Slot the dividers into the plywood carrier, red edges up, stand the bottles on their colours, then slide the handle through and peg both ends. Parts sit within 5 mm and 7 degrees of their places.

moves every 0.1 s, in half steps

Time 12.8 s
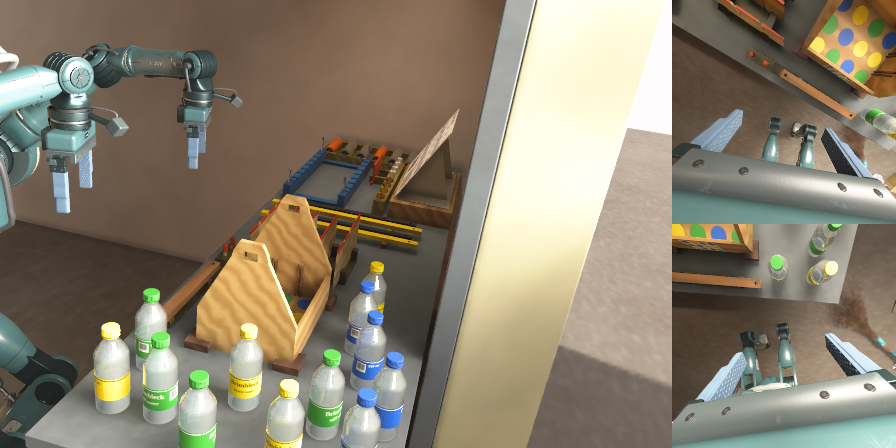C524 R397612500501600500505500400110e351575443 L430618592501600501506501400110e366578626

hold
R500496500 L500496500
R500488500e500488500 L500488500e500488500
R500478500e500476500 L500476500e500476500
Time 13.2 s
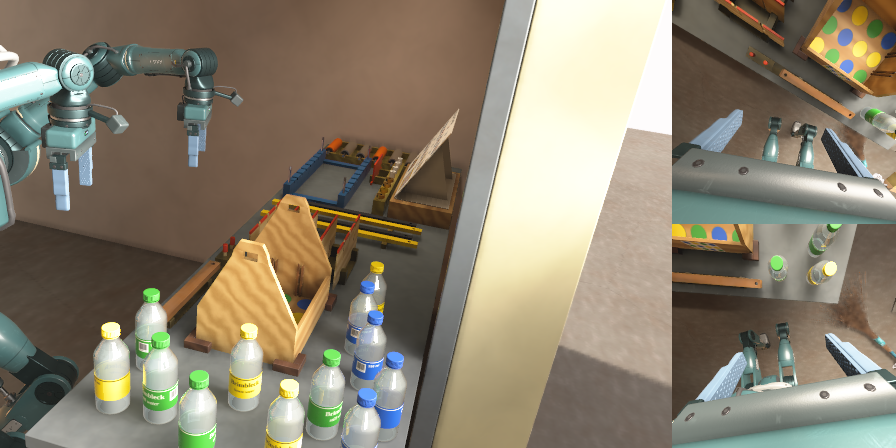C524 R397610500500600500505500400110e350574444 L430616592501600501506501400110e366577626

R500466500e500466500 L500466500e500464500
R500458500e500460500 L500458500e500460500
R500448500e501456503 L500448500e499456497
R500450500e501456503 L500450500e499458497
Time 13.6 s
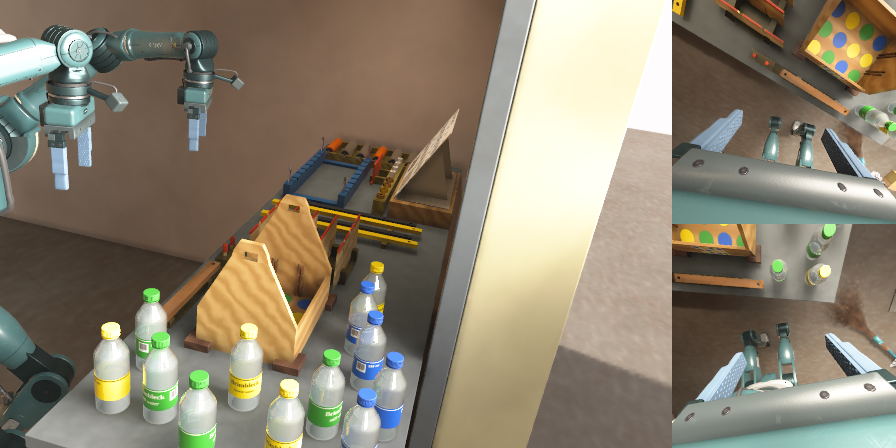C524 R397600500501600500505500400110e350566444 L430606592501600501506501400110e366568626

R500456500e500458500 L500456500e501458498
R500460500e500458500 L500462500e500458500
R500460500e500458500 L500460500e500458500
R500460500e500458500 L500458500e500460500
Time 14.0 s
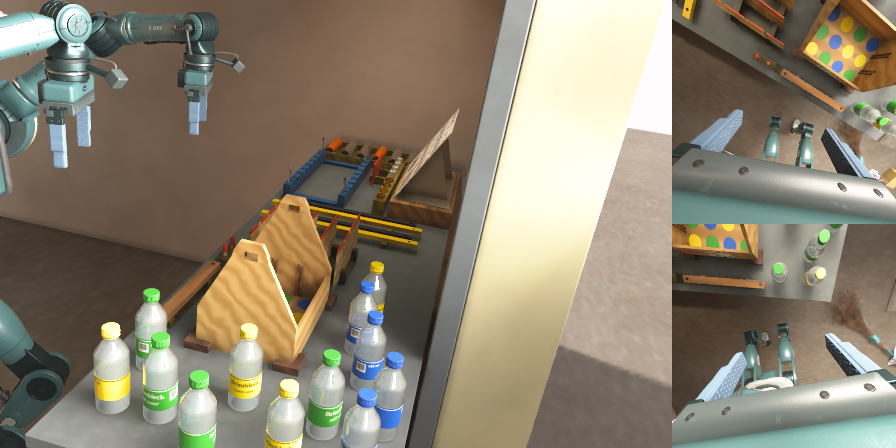C524 R397591500501600500505500400110e350556444 L430597592501600501506501400110e366559625

R500460500e500460500 L500460500e502460501
R500460500e500460500 L500462500e500460500
R500462500e500460500 L500462500e499460502
R500462500e500460500 L500460500e499460502
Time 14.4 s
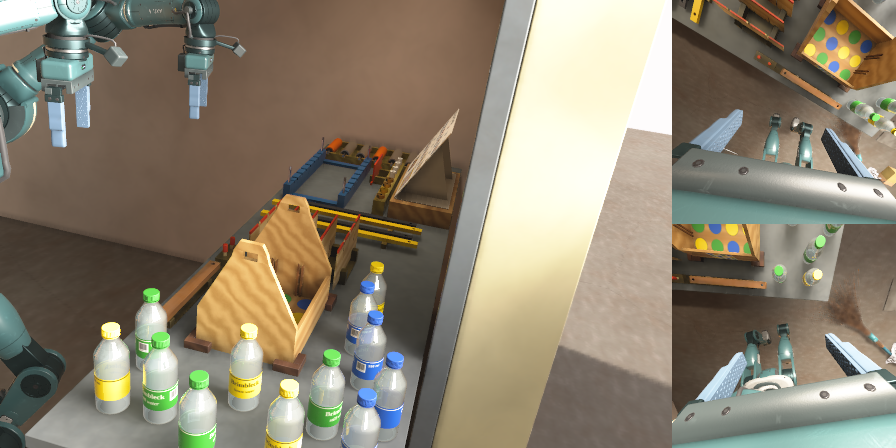C524 R397582500500600500505500400110e350547444 L430588592501600501506501400110e366551625

R500460500e500460500 L500460500e500460500
R500460500e500460500 L500462500e500460500
R500460500e500460500 L500460500e500460500
R500460500e500460500 L500458500e500460500
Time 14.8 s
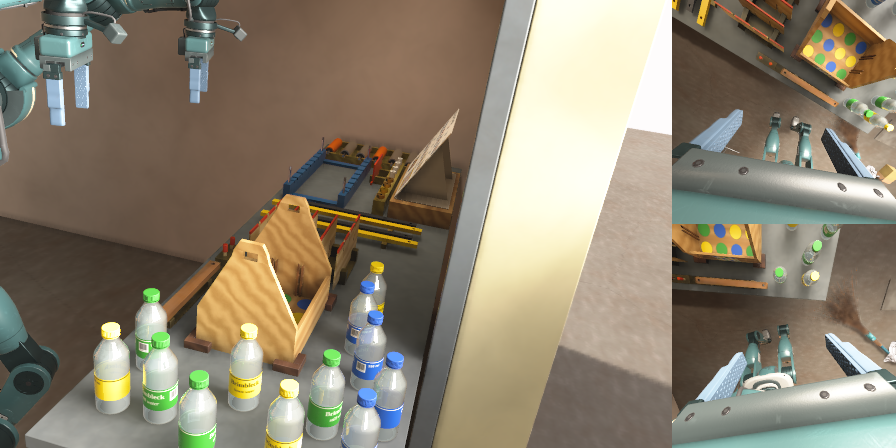C524 R397573500501600500505500400110e350539444 L430580592501600501506501400110e366542625

R500460500e500460500 L500460500e500460500
R500460500e500460500 L500462500e500460500
R500466500e501462498 L500466500e501460503
R500476500e500466496 L500474500e500464504
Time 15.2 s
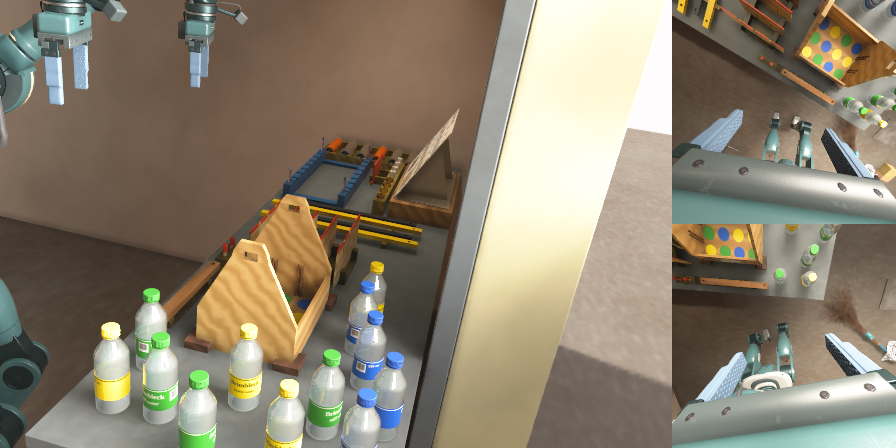C524 R397565500501600500505500400110e351530444 L430572592501600501506501400110e366533626

R500488500e499480497 L500488500e500480504
hold
hold
hold
hold
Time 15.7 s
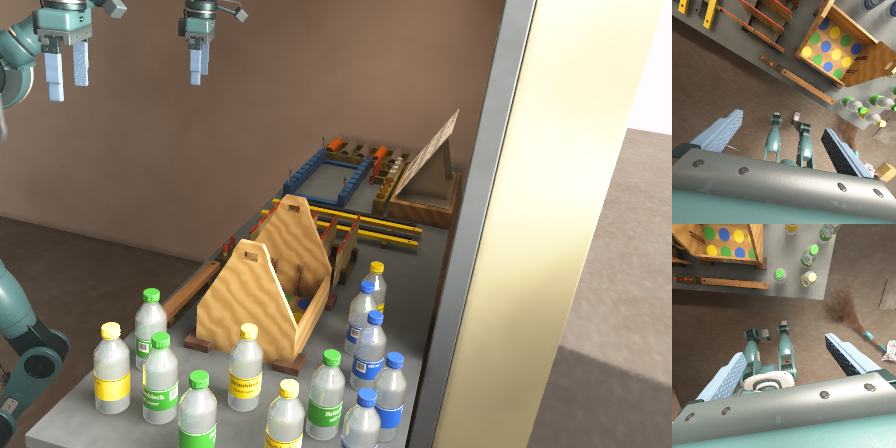C524 R397565500501600500505500400110e350528443 L430571592501600501506501400110e366531626

hold
B503502498
B510505493
B521511487
B532516481
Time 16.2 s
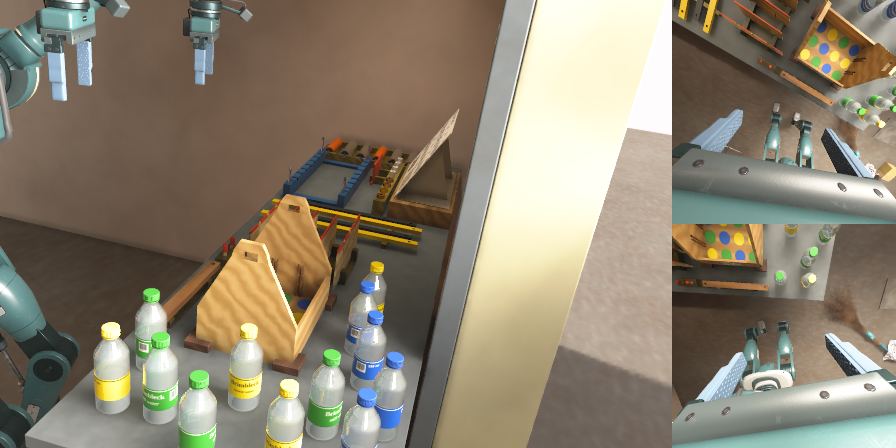C524 R398564500501600500503500400110e353527445 L433570592501600501504501400110e372531627

B541520475
B548524471
B554527467
B558528465
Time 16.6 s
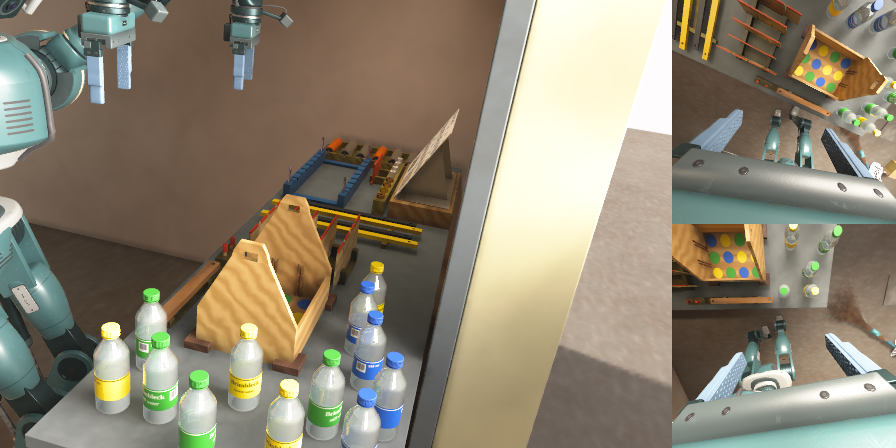C524 R415564503501600500494500400110e364527452 L458571591501600501495501400110e398531632

B559528464
B559528464
B556527465
B551525468
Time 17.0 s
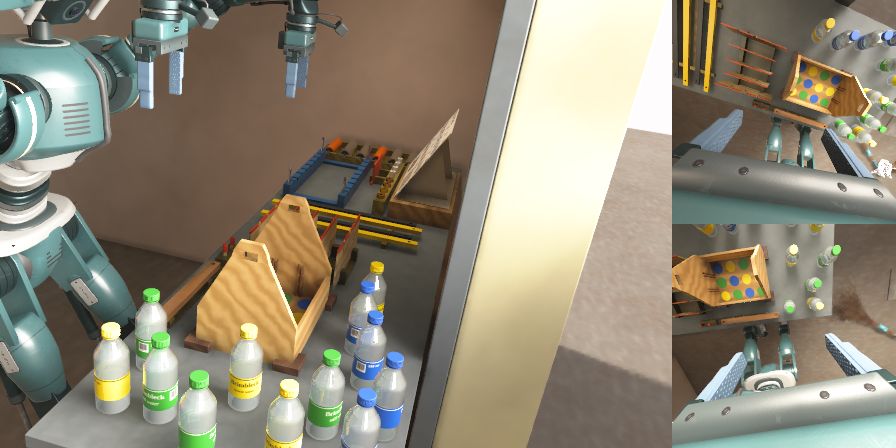C524 R433564504501600500485500401110e378527459 L484571588501600501486501401110e432531634

B545522472
B537519477
B528514482
B518509489
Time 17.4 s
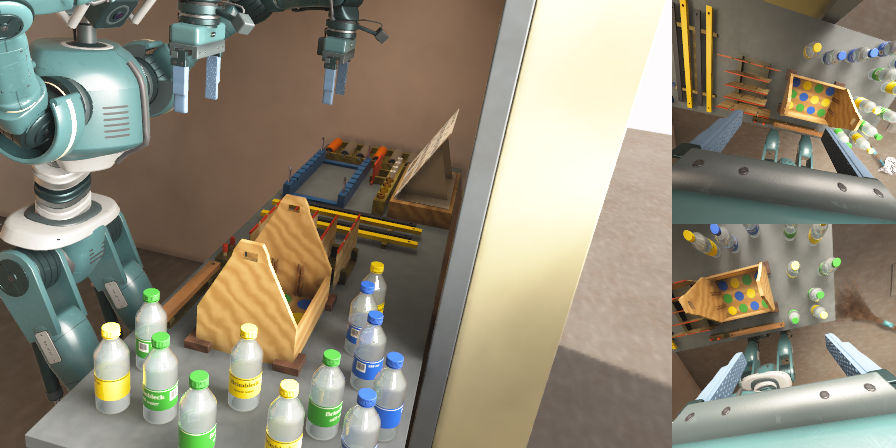C524 R448565504500600500477500403110e388527463 L506571583500600501478501403110e455531634

B508504495
hold
hold
hold
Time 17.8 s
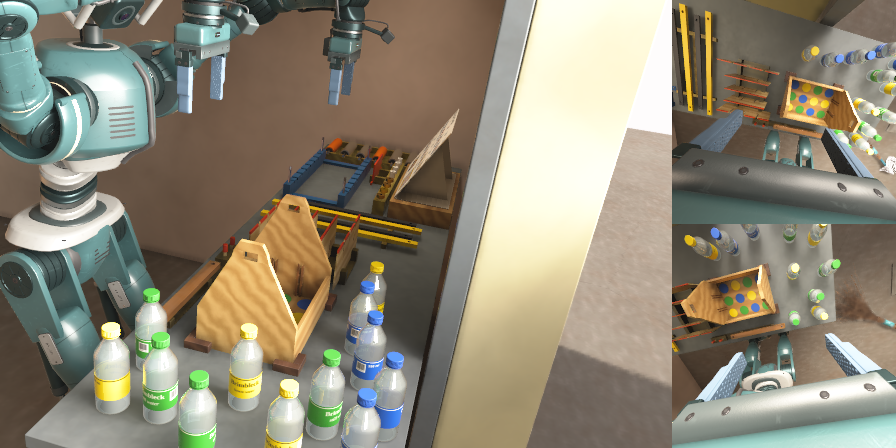C524 R450564503501600500476500403110e389527463 L509571582501600501476501403110e457531633

hold
hold
hold
hold
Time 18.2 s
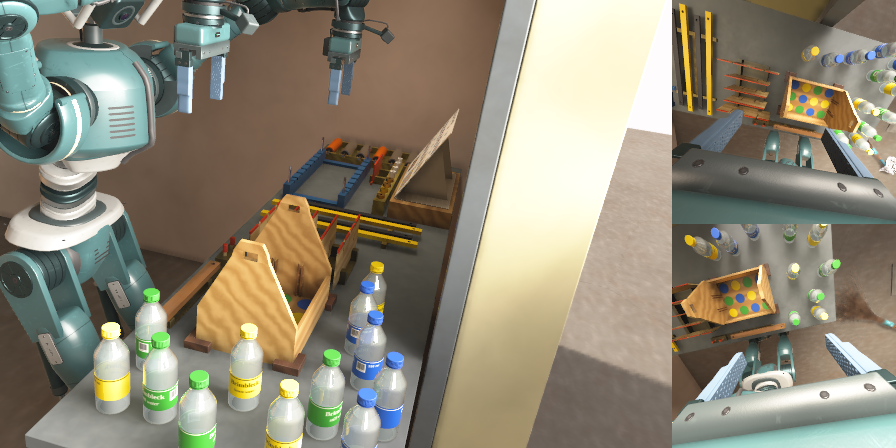C524 R450564503500600500476500403110e389527463 L509571582501600501476501403110e457531633

R497510494500504500460 L497510505500496500460
R493522487500510500460 L492522511500490500460
R487542477500518500460 L483540523500480500460
R481560467500526500460e483542459 L476556533500470500460
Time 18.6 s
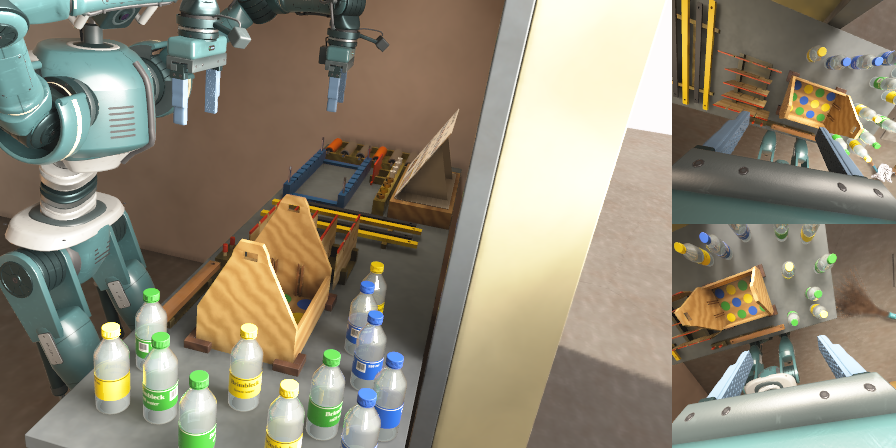C524 R448571500500600500466500406086e387530460 L506577586501600500487501401088e457531638

R477576463500532500466 L472568540500466500460e497516566
R475582457500534500500e476560451 L471574541500464500460e500524568
R475582457500536500500e476568451 L470576543500462500460e503532567
R476584456500536500500 L470576543500462500467e499532561
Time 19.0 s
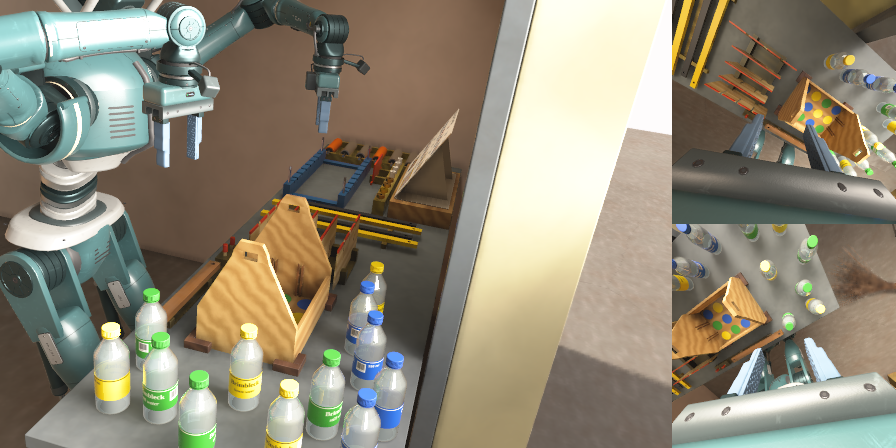C524 R443589491500600500443500418056e382543450 L500594594501600501515500401052e456535653

R476584456500536500500e471572462 L470576543499462502500e498536560
R473584456500534500500 L469574545499462502500e497540557
R473584456500534500500 L470574543500462500500e498546555
R473582456500536500500 L469576542502462501500e496550554
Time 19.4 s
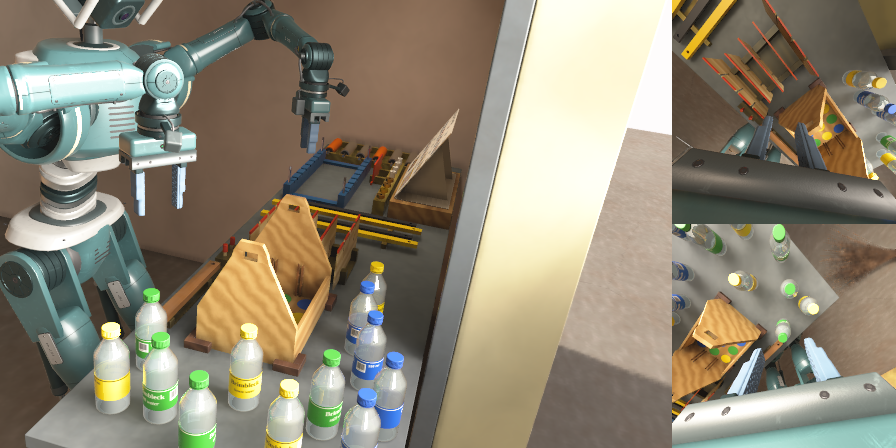C524 R437608481500600500423500436056e374558442 L493610604501600500542500409032e455544665

R474582455500536500500e460576481 L468576544502462501500e494558554
R476584456499534502500e460580486 L469576545500462500500e491556552
R475582457499534502500 L469576545500462500500e487558550
R475578457498534499500 L469574545500462500500e483552545
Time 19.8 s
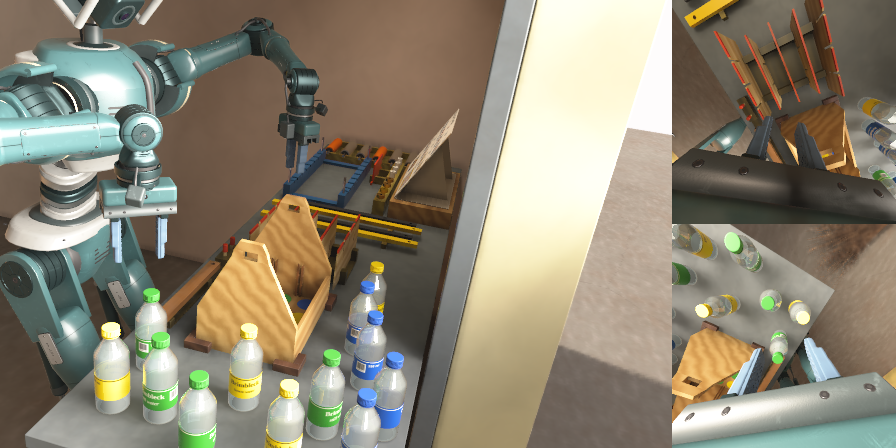C524 R431626472500600500409500458056e365574439 L486627613501600500566500425032e453556677

R479566464498528499500 L469576545500462500500e479554543
R484554471500522500500 L468576544500464500500e477554540
R490536481500516500500 L468576544502464501500e475558539
R492522489500510500500 L469576545502462501500e471556537
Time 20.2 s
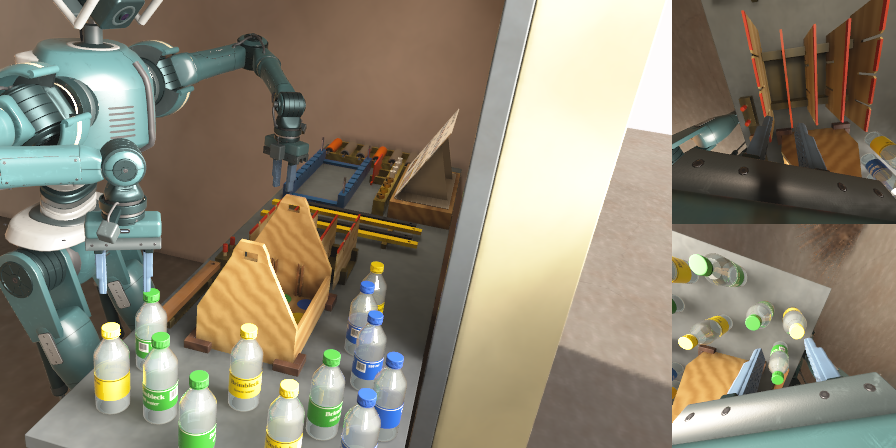C524 R428636466500600500404500472056e358581440 L480643622500600500584500446032e448568686

R497510494 L469574545500462500500e465548536
L469572540500464500500e464546533
L474562536500470500500e468538526
L479550532500476500500e475522518
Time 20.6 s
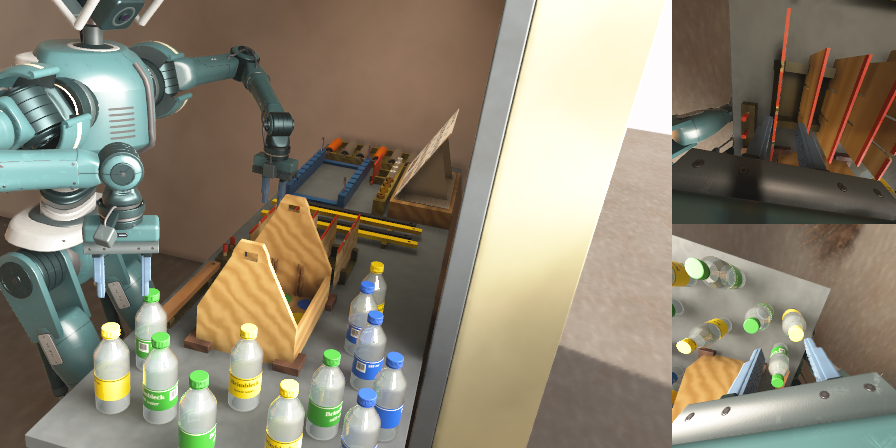C524 R428637466500600500404500473056e357583440 L474658631500600500595500468032e441578692

L486534522500482500500
L491522513500488500500
L495510504
hold
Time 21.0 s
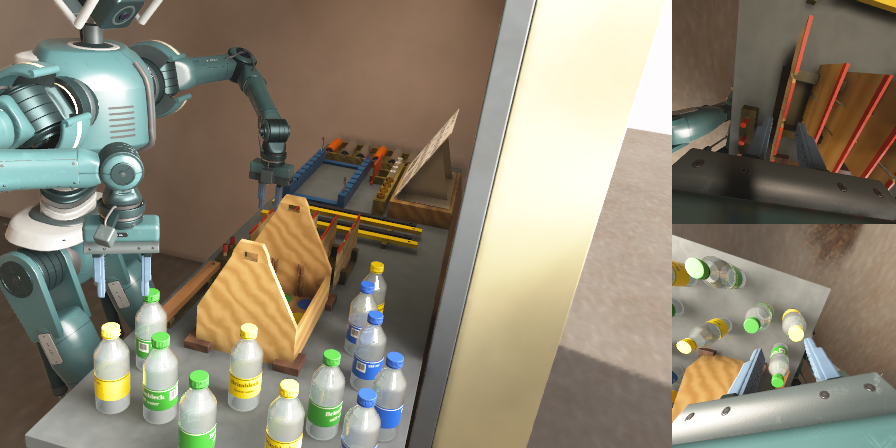C524 R428637466500600500404500473056e357582440 L472662633500600500597500476032e438580694

L500500500
hold
L500504500
L502520496
Re500500500 L503540495e514516491
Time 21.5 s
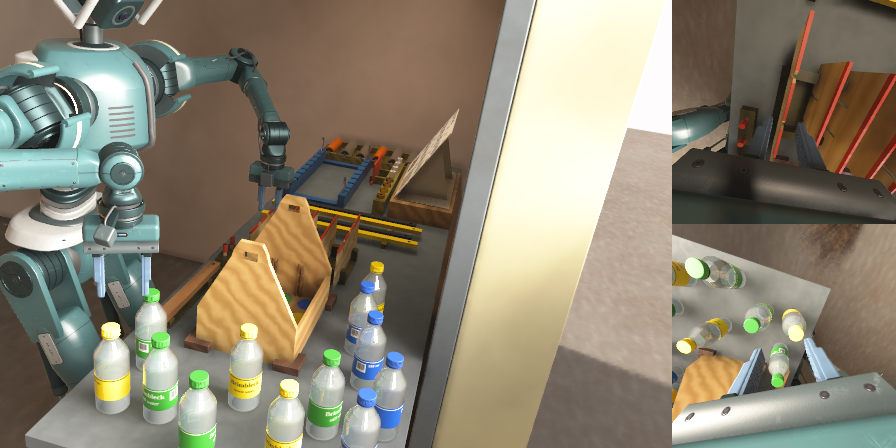C524 R428637466500600500404500473056e357582440 L472665632500600500597500475032e439580694

L502548496501502498500e514520491
L498544499e514512491
L500524500
L500508500
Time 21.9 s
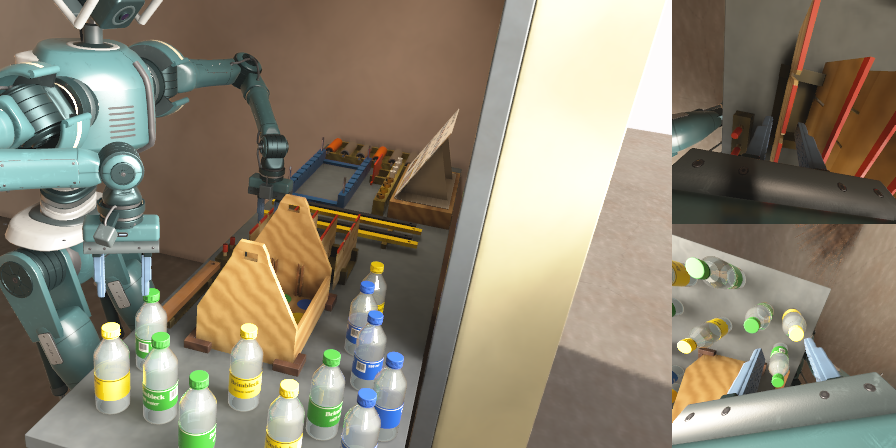C524 R428637466500600500404500473056e357582440 L472672632501600500597499475032e442583692

hold
hold
L500500500500500500468
hold
hold
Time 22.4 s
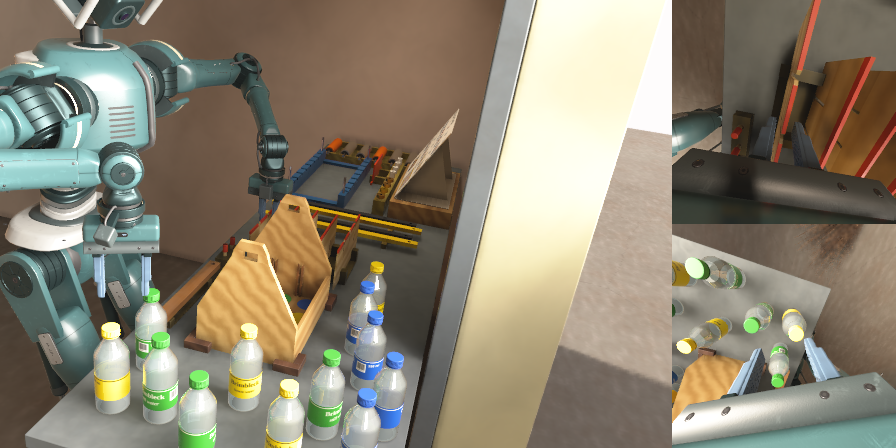C524 R428637466500600500404500473056e357582440 L472672632501600500597499475019e442583692

hold
hold
hold
L501496498
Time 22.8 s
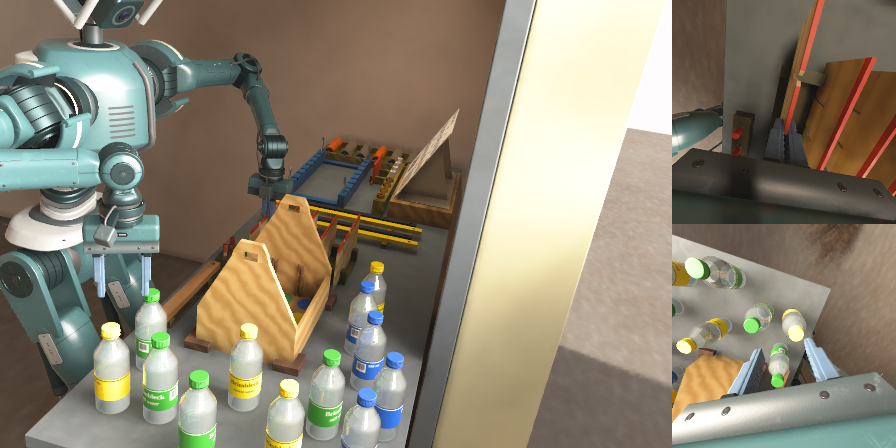C524 R428637466500600500404500473056e357582440 L472672632501600500597499475004e442583692

L503486499
L503470499
L503442499
L501418494499498497500
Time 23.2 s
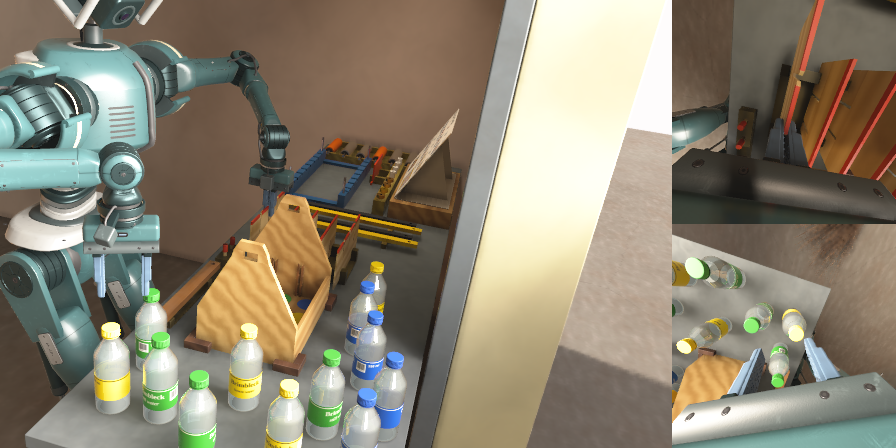C524 R428637466500600500404500473056e357582440 L472663632501600500597499475004e440582693

L496408473499492497500
L488410450500490500500
L484424428502490501500
L482442411500490500500e568464445
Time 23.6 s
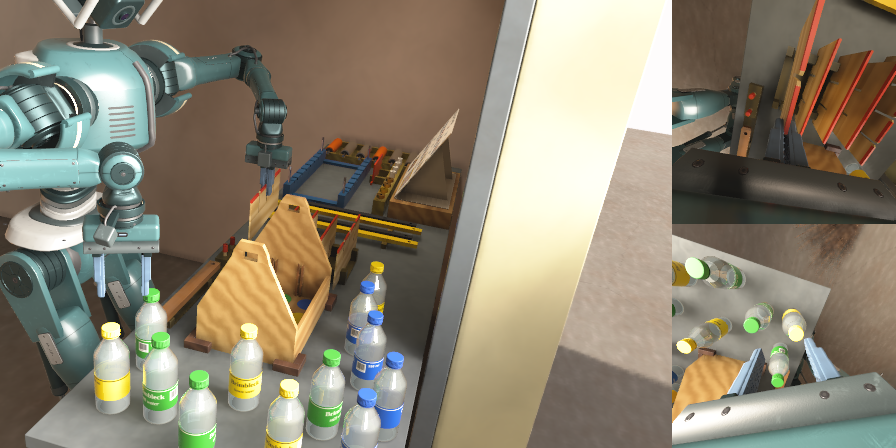C524 R428637466500600500404500473056e357582440 L469645620502600501598498482004e444577691

L477458402499490502500
L476466397499490502500
L475474394499488502500
L475480394497488501500
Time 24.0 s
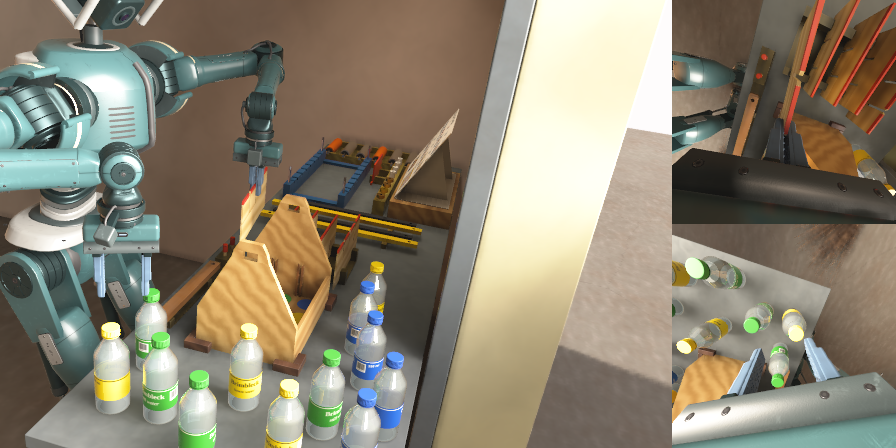C524 R428637466500600500404500473056e357582440 L464639598501600501600499490004e460570674

L478484393498490499500e559474398
L479486394498490499500
L483488391499490502500
L486492390499490502500
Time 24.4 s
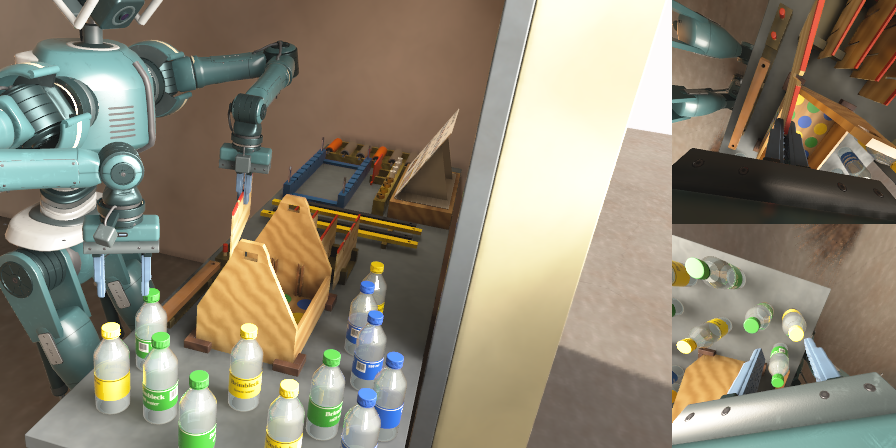C524 R428637466500600500404500473056e357582440 L461636575500600501600500498004e472566650

L492494392498490499500
L500500394498492499500
L523514406
L546528422e503518427
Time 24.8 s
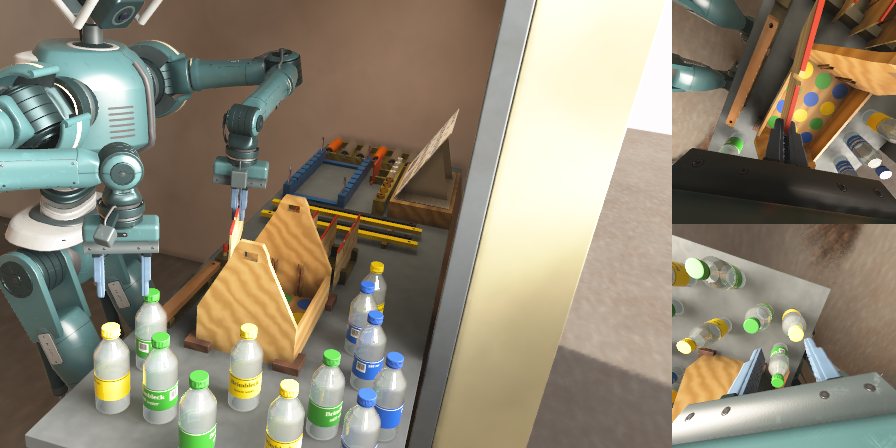C524 R428637465500600500404500473056e357582440 L463637553501600501600499503004e475568627

L559534452
L560534477
R499500502 L545526492
L527516496
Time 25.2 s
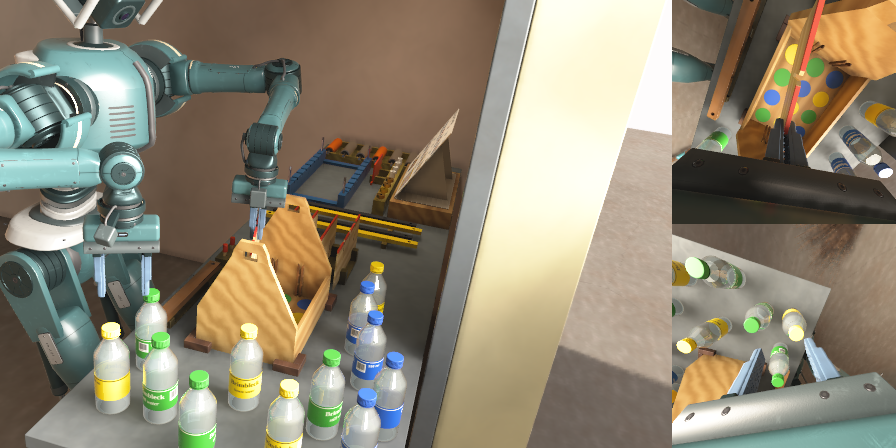C524 R428637466500600500404500473056e357582440 L474643548501600500600499502004e476572621

L513508498
hold
L502500501
hold
hold
